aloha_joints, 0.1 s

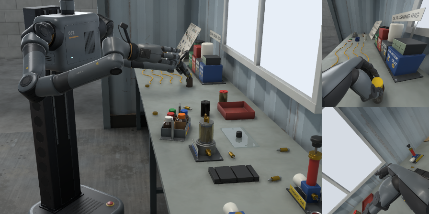R joints 34 45 -15 92 -79 47 -139, 614 -66 403, -8 97 -22, 100 7 -7, 96, tips 17 -13 122, 29 106 123, 6 107 125, -18 107 121. L joints -24 38 27 91 -5 -70 132, 272 787 82, 44 43 -79, 70 -71 0, 25, tips 17 -23 124, 25 -65 125, 6 -64 125, -13 -40 62. Torso joints 689. Base. Camera 1397 -1333 692, -50 80 -33, 85 53 0
[-0.425, 0.663, 0.467, 1.580, -0.095, -1.219, 2.298, 0.26, 0.017, -0.023, 0.124, 0.025, -0.065, 0.125, 0.006, -0.064, 0.125, -0.013, -0.040, 0.062, 0.600, 0.787, -0.265, 1.599, -1.382, 0.827, -2.418, 1.00, 0.017, -0.013, 0.122, 0.029, 0.106, 0.123, 0.006, 0.107, 0.125, -0.018, 0.107, 0.121, 0.689, 0.000, 0.000, 0.000]

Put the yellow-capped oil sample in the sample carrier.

[-0.443, 0.668, 0.486, 1.646, -0.071, -1.244, 2.258, 0.11, 0.020, -0.050, 0.116, 0.024, -0.052, 0.121, 0.006, -0.051, 0.119, -0.013, -0.040, 0.059, 0.598, 0.788, -0.262, 1.600, -1.381, 0.828, -2.419, 1.00, 0.017, -0.013, 0.122, 0.029, 0.106, 0.124, 0.006, 0.107, 0.125, -0.018, 0.107, 0.121, 0.689, 0.000, 0.000, 0.000]
